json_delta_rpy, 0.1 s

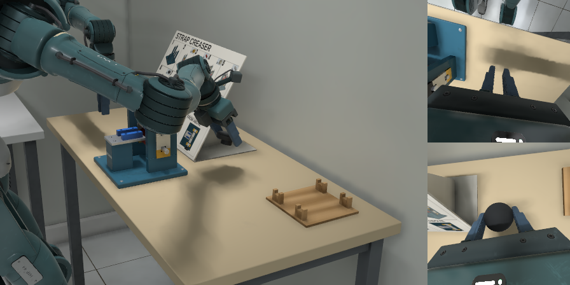R 522 -192 90, 50 10 -86, 18 -98 -1, 56. L 308 116 105, -1 1 -100, 0 100 1, 18. Base. Camera -147 -1340 576, 45 82 -35, 88 -48 1

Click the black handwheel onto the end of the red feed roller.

{"right": {"position": {"x": -10.5, "y": -3.0, "z": 0.7}, "rotation": {"roll": -0.3, "pitch": 4.2, "yaw": -5.6}, "grip": 0.42}}
